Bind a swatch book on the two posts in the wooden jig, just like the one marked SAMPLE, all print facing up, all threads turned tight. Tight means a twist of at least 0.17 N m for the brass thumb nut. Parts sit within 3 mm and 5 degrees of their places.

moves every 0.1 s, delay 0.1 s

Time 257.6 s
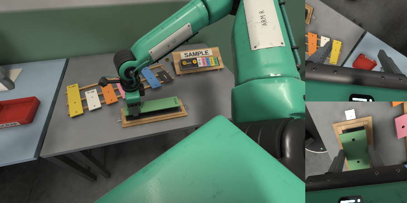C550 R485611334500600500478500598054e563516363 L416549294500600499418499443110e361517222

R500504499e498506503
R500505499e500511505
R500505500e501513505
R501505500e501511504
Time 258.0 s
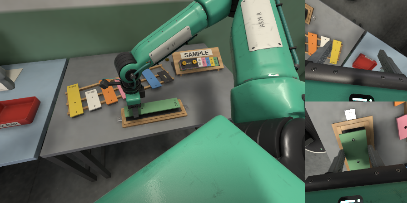C550 R485614334500600500478500598054e563520365 L416549294500600499418500443110e361517222

R501504499e500509503
R501506499e497505502
R500499499
R501499499
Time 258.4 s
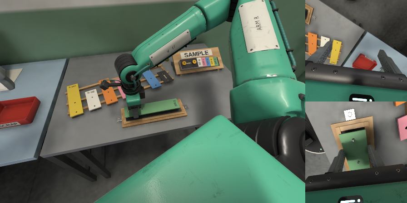C550 R484614335500600500478500598054e563521365 L416549294500600499418500443110e361517222

hold
hold
hold
hold
hold
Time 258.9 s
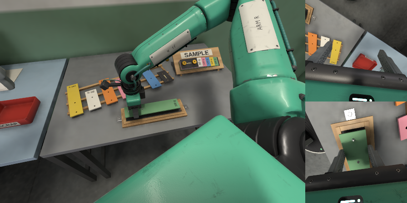C550 R485614334500600500478500598054e564521365 L416549294500600499418499443110e361517222

R501500499
R501501500
R500501500
R500501499
R500501498
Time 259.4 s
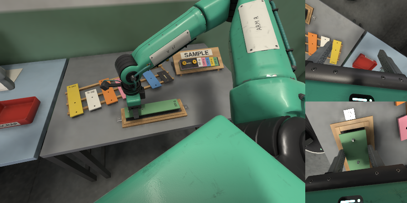C550 R485615335500600500478500598054e563521365 L416549294500600499418499443110e361517222

R500501498
R501502499
R502502499
R501501499
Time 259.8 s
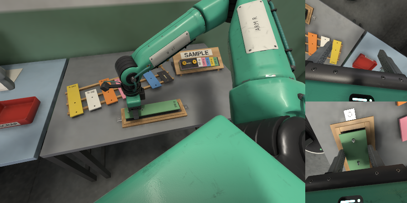C550 R485616334500600500478500598054e563522365 L416549294500600499418499443110e361517222

R500501499
hold
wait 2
R501500500
R501502500
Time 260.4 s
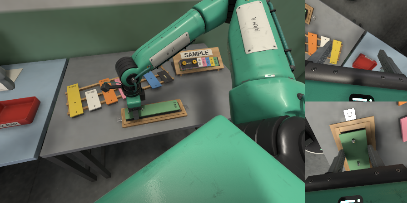C550 R485617334500600500478500598054e563522365 L416549294500600499418499443110e361517222

R500504499
R500505499
R500505500
R501504499
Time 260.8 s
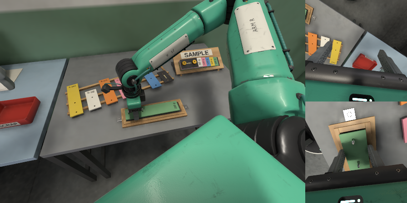C550 R485619334500600500478500598054e562523366 L416549294500600499418499443110e361517222

R501503499
hold
hold
hold
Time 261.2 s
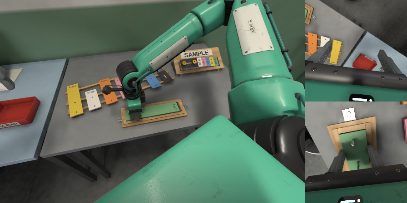C550 R485620334500600500478500598054e562524366 L416549294500600499418499443110e361517222

R500500499500501501510
hold
R501499499501500500500
hold
R501497499
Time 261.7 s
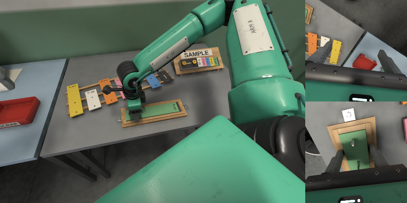C550 R485620334500600501478499598064e562524366 L416549294500600499418499443110e361517222

R501492499
R500482499
R500471499
R497472500500496500503e504486495
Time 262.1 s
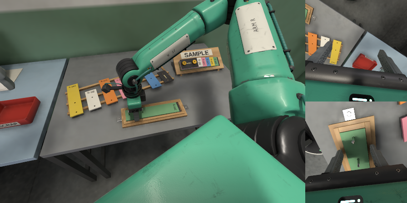C550 R485615334500600501479499598064e565521365 L416549294500600499418499443110e361517222

R491485501499490500500
R482496502500483500500
R473500504500476500500
R466500504500472500500
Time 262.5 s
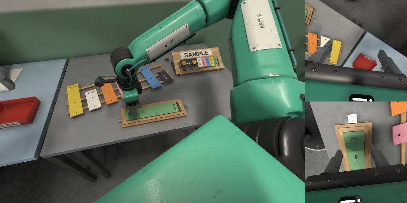C550 R479609335500600500460500592067e558520365 L416549294500600499418499443110e361517222

R460499505500471500500e461504502
R457499505501471500500e459504500
R456499506501471500500e460509500
R456500506500471501500e462511499
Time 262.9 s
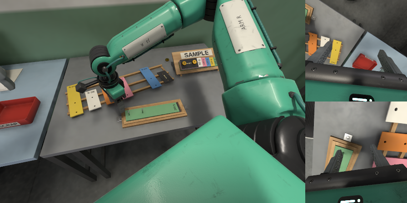C550 R461609337501600500424500565067e541522365 L416549294500600499418499443110e361516222

R456500506500472501500
R457499506501472501500
R457499506501471501500
R456500506500471500500
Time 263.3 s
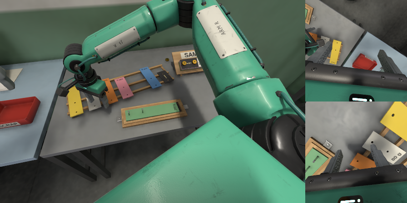C550 R441609340500600500404500527067e525527363 L416549294500600499418499443110e361517222

R456499506500471500500
R459499506500471501500
R463500506501471501500
R470499505501474501500e472510489
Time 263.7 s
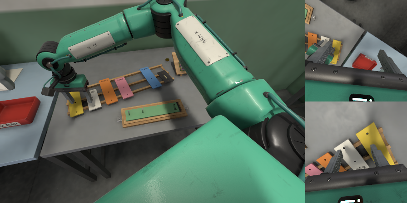C550 R422609342500600500402500483067e510533358 L416549294500600499418500443110e361516222

R479499503501478501500e479507491
R487499502501485501500e487506494
R495499501500493501500e493503497
R500499500e497501499
